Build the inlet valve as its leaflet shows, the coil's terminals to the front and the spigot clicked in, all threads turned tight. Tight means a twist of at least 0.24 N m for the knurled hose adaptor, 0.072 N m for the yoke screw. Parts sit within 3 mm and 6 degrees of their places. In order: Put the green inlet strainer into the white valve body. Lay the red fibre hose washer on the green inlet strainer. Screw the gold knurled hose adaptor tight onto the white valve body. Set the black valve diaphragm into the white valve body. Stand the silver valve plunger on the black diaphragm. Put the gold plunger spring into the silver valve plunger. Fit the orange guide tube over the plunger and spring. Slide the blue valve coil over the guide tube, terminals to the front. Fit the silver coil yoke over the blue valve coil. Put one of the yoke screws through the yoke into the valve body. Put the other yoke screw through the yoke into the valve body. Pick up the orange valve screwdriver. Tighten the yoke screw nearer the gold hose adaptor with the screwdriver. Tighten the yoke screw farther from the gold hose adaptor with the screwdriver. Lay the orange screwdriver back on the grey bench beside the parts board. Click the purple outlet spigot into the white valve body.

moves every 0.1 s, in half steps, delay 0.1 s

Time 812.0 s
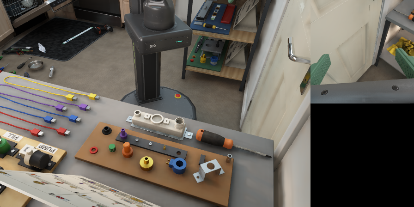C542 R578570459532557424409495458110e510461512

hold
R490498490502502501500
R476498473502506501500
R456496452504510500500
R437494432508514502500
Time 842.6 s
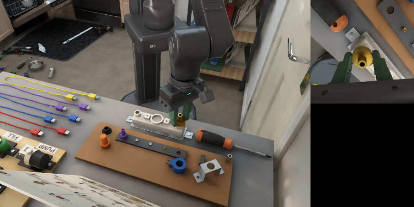C542 R516620360500600500410500456033e519501431

hold
hold
R502500501500500500510
R502500501500500500509
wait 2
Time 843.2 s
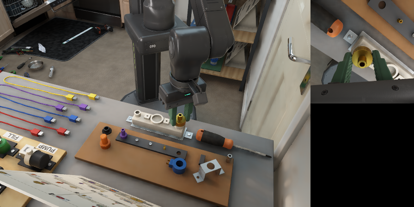C542 R516620360500600500408500460033e519501431

hold
hold
R499498502498474499500
R499498502498430499500
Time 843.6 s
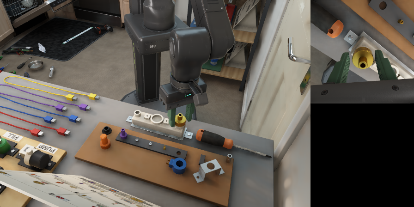C542 R516620360500600500409500458042e519501431

R499498502500400500500
R499498502500390500500
R501498503500390500500
R501498503500390500500
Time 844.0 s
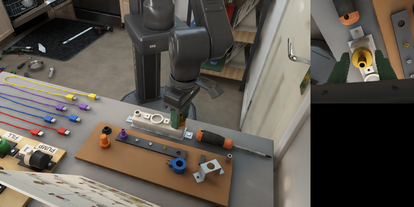C542 R516620360500600500461500408042e519501431

R502498501500388500500
R500498500500388500500
R499498502500390500500
R499500502500390500500
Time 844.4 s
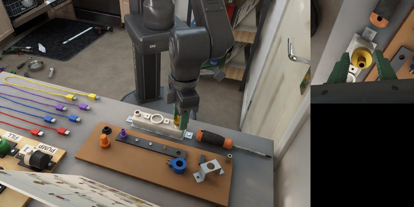C542 R516620360500600500542500409042e519501431

R501500503500390500500
R501498503500390500500
R499498502500388500500
R499498502500388500500
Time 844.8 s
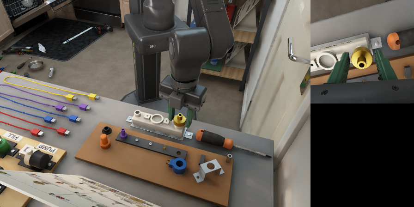C542 R516620360500600500595500470042e519501431

R499498502500390500500
R501498503500390500500
R501498503500390500500
R501498503500390500500
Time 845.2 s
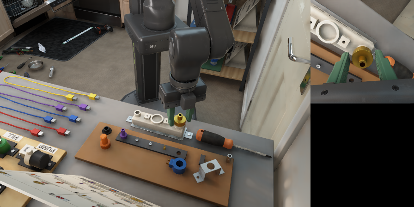C542 R516620360500600500586500550042e519501431

R500498500500388500500
R500498500500388500500
R499498502500390500500
R501498503498390499500
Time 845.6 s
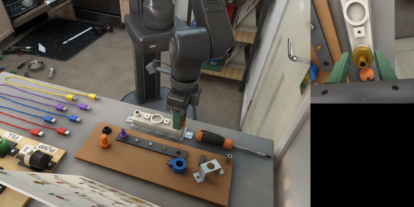C542 R516620360500600500521500598042e519501431

R501498503498390499500
R499500502500390500500
R499500502500388500500
R501498503500388500500
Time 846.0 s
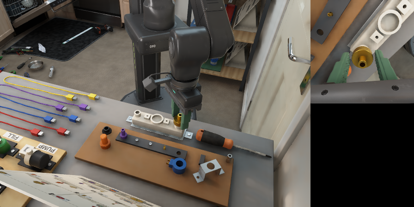C542 R516620360500600500442500581042e519501431

R501496503498390499500
R502498501498390499500
R500500500500414500500
R499500502500458500500
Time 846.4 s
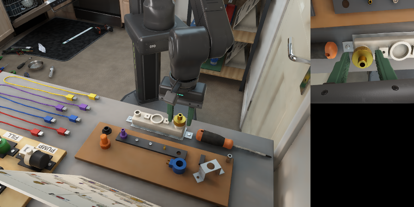C542 R516620360500600500401500514042e519501431

hold
hold
R502498501500500500460
R502498501500500500460
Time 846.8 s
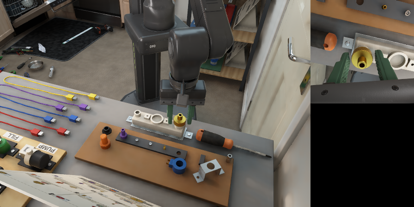C542 R516620360500600500400500503042e519501431

R501498503500500500460
hold
R501498503500500500467
hold
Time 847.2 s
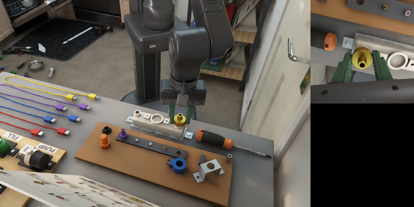C542 R516620360500600500400500503033e519501431

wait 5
R501498503500548500500
R501498503500594500500
R501498503500610500500
R502498501500610500500
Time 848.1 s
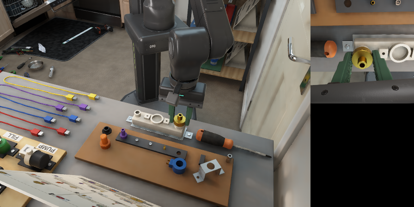C542 R516620360500600500411500546033e519501431

R502498501500610500500
R502498501500610500500
R502498501500612500500
R502498501500612500500
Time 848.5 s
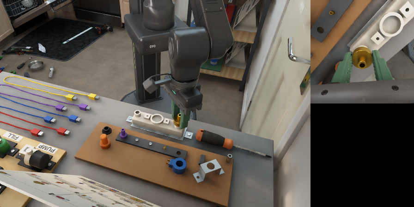C542 R516620360500600500474500597033e519501431

R502498501500610500500
R502498501500610500500
R502498501500612500500
R502498501500612500500
